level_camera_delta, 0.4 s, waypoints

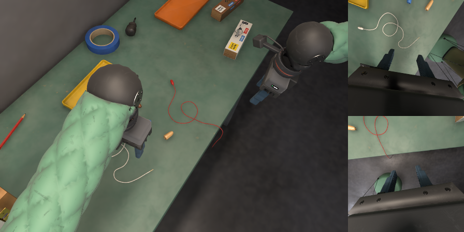R 271 639 462, -19 98 9, 43 0 90, 51. L -69 609 279, 0 100 0, 91 0 -42, 61. Camera 1623, 6 86 51, 100 -7 0

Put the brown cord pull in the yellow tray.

R482543481505495512487 L500524566501562500488
